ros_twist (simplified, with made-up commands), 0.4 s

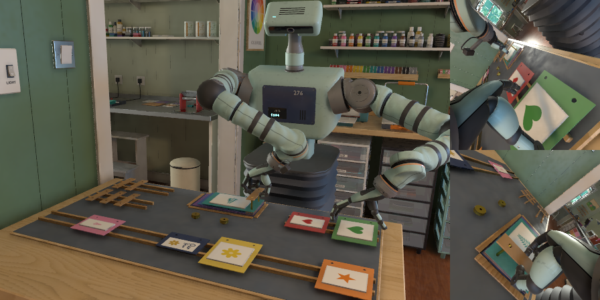R 378 -19 833, -1 -5 -100, 2 -100 5, 11, tips 15 23 90, 15 54 92, 5 38 54. L 419 287 816, 9 -3 -100, -1 100 -3, 81, tips 13 25 94, 18 -104 95, 3 -105 96. Base. Camera 1476 342 1267, -89 -38 -24, -39 92 2

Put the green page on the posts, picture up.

right_twist: {linear: {x: 0.001, y: 0.001, z: -0.015}, angular: {x: 0.00, y: 0.00, z: 0.00}}
right_gripper: {position: 0.000}
right_thumb: {thumb_x: 0.000, thumb_y: 0.000, thumb_z: 0.000}
right_index: {index_x: 0.000, index_y: 0.000, index_z: 0.000}
right_middle: {middle_x: 0.000, middle_y: 0.000, middle_z: 0.000}
left_twist: {linear: {x: 0.000, y: 0.000, z: 0.000}, angular: {x: 0.00, y: 0.00, z: 0.00}}
left_gripper: {position: 0.081}
left_thumb: {thumb_x: 0.000, thumb_y: 0.000, thumb_z: 0.000}
left_index: {index_x: 0.000, index_y: 0.000, index_z: 0.000}
left_middle: {middle_x: 0.000, middle_y: 0.000, middle_z: 0.000}
cmd_vel: {linear: {x: 0.000, y: 0.000}, angular: {z: 0.000}}
